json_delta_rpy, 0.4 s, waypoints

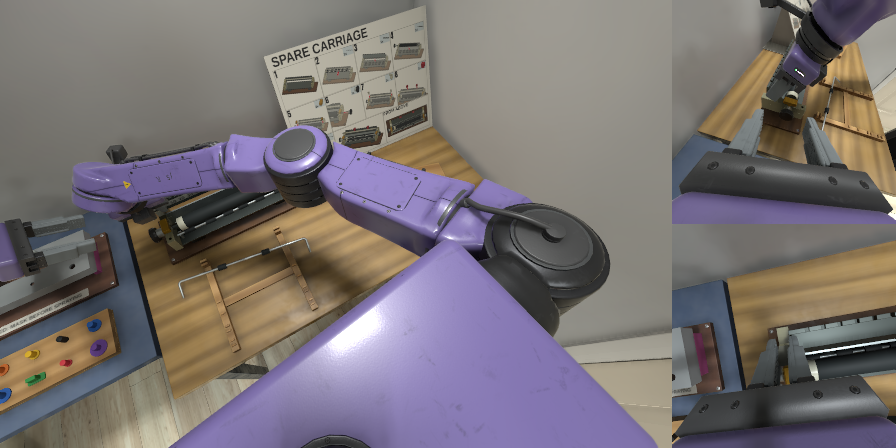R 620 94 908, 40 -5 -92, -12 -99 0, 16. L 590 217 973, 5 -86 -50, -100 -5 -1, 56. Base. Head -36 63. Camera 93 -39 1499, 37 -27 -89, -59 -81 0

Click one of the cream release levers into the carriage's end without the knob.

{"right": {"position": {"x": 3.1, "y": -0.7, "z": -9.1}, "rotation": {"roll": 0.0, "pitch": 0.3, "yaw": 0.0}, "grip": 0.00}, "left": {"position": {"x": 5.3, "y": 1.1, "z": -3.9}, "rotation": {"roll": -0.1, "pitch": 0.4, "yaw": 0.0}}, "base": {"forward": 0.1, "left": 0.0, "turn_left": 0.0}}
